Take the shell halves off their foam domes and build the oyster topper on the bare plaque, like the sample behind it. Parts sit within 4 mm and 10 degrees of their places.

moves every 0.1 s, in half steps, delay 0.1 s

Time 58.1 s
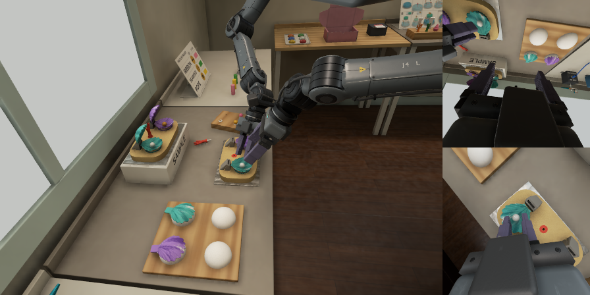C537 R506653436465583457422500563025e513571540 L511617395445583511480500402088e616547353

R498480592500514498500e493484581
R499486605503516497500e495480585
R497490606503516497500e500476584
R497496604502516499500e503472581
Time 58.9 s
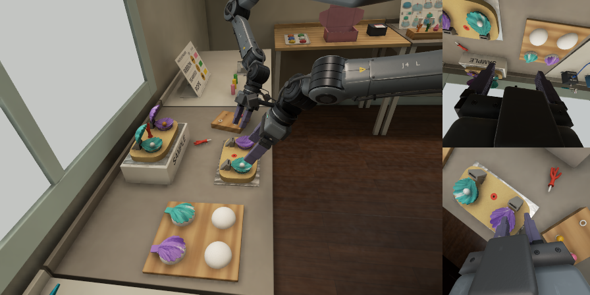C537 R505649480459586468439501580034e512561575 L511617395445583511480500402088e616547353

R495514604500516498500e516466562
R496518600502516499500e516470553
R496520592502514499500e516474543
R498518567500510500500
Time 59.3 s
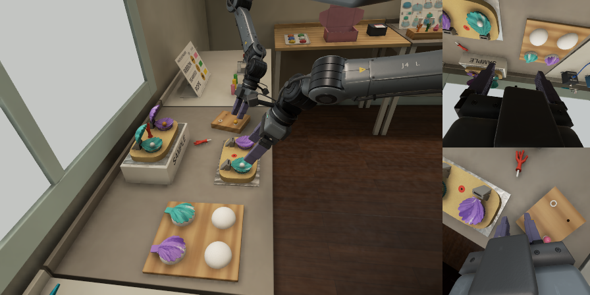C537 R504652503457587474449501586034e515554589 L511618395445583511480500402088e616547353

R498512541500508500500
R500506516
R499502504
hold
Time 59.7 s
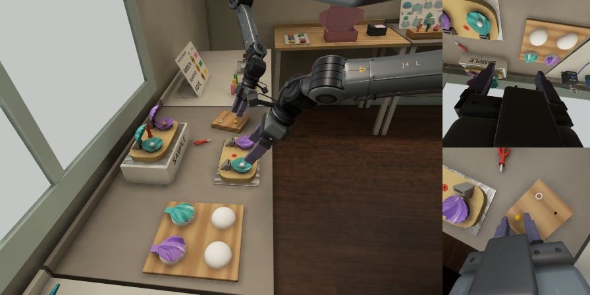C537 R504654511456587476454501589034e518551593 L511618395445583511480500402088e616547353

hold
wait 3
R498506500
R495514497
R491524494
